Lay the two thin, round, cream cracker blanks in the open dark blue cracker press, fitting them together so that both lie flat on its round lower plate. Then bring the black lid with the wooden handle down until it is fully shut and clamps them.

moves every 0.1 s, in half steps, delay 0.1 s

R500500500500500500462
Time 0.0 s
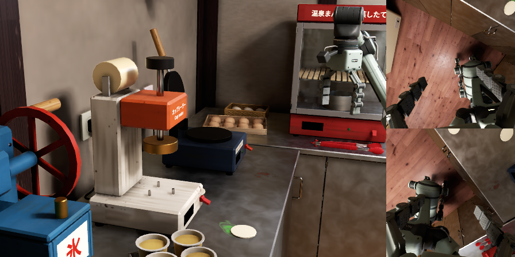C515 R601564544500600500467500594116e637529616 L610559433500600500467500594116e689524415

R491508495498498501500
R477520488498494501500
R458534478497488503500
R443548469495482504500
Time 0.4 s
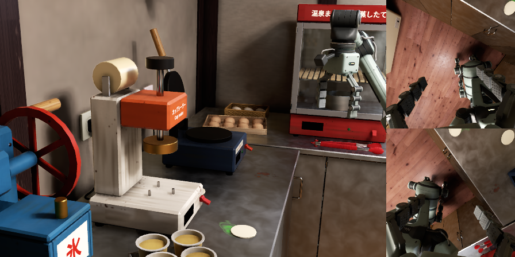C515 R596568541499600499462501593110e634529615 L610559433500600500467500594116e689524415

R434556464494478508500
R431560461492474509500e450522487
R430560460492472509500e434536490
R428560461492472509500e437538490
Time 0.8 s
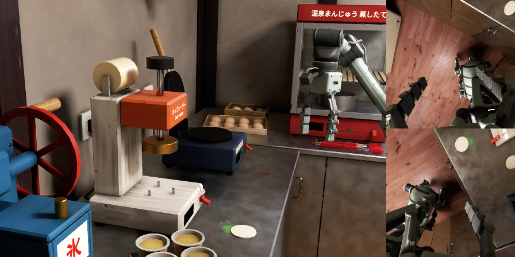C515 R581581533495600494445502584078e622534611 L610559433500600500467500594116e689524415

R430558462491472508500
R432558463491472508500
R430558462491472510500
R430558462491470510500
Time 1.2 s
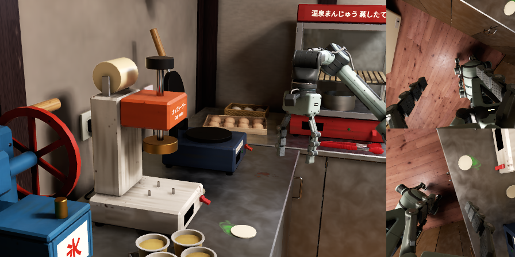C515 R567593526492599488431504572078e614539608 L610559433500600500467500594116e689524415

R431558464491470510500
R432562463492472509500
R432564463492474509500
R431566461492474509500
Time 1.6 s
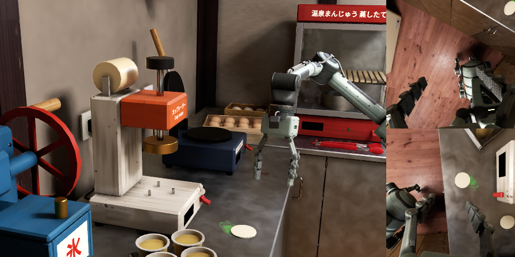C515 R551608517490597479415502553078e602547602 L610559433500600500467500594116e689524415

R437564464491476508500
R444560471492480506500
R456548479495484507500
R470534483497490505500
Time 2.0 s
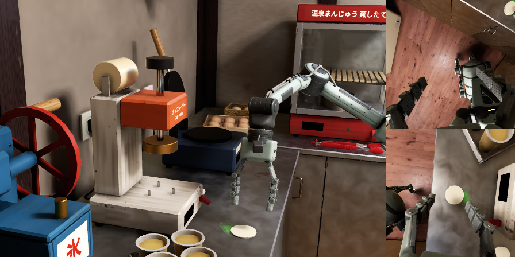C515 R539621510490596473408501538078e594554596 L610559433500600500467500594116e689524415

R484518490
R495508497498498501500
hold
hold
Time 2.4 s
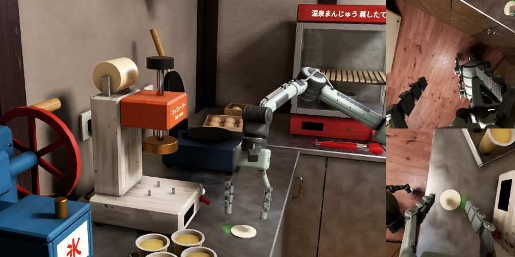C515 R537623509489595472407500536078e593556595 L610559433500600500467500594116e689524415

R499502498
R497518500
R497534500
R497542500
R497538497
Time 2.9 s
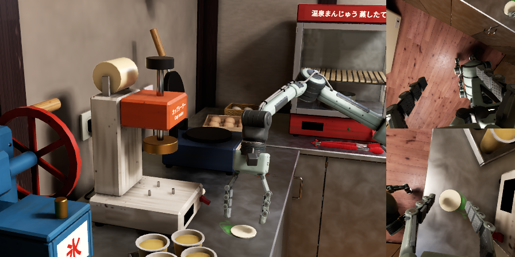C515 R536628509489595472407500536078e592558595 L610559433500600500467500594116e689524415

R499528498
R500516500
R500508500
R500502500
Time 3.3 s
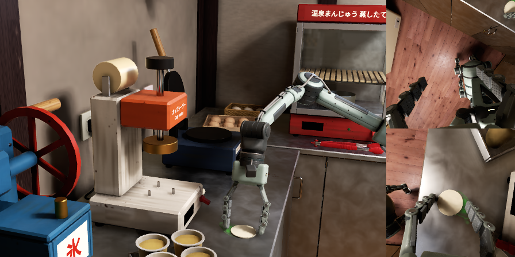C515 R536633509489595472407500536078e591559594 L610559433500600500467500594116e689524415

hold
hold
R500500500500500500483
hold
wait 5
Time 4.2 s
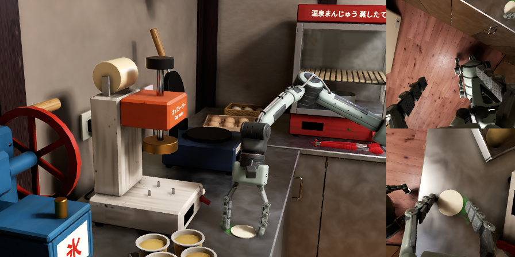C515 R536634509489595472407500536075e591559594 L610559433500600500467500594116e689524415

hold
hold
hold
R499502506
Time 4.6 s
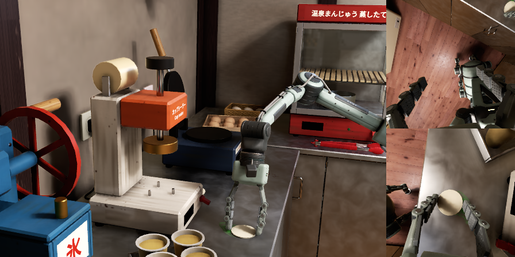C515 R536633509489595471407500536065e591559594 L610559433500600500467500594116e689524415

R499496514500500500496
R496482529500502500500
R494468546500504500500
R493458563500508500500
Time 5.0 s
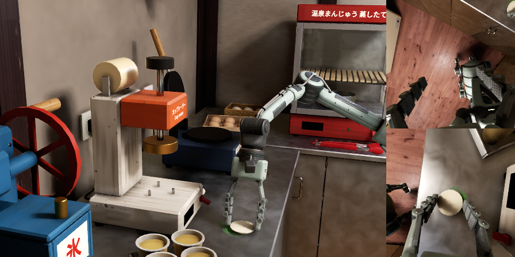C515 R535630515488595471407500538065e593559599 L610559433500600500467500594116e689524415

R493452579500512500500e529498557
R492448587500514500500e531502560
R490450591502514499500
R490454591502514499500
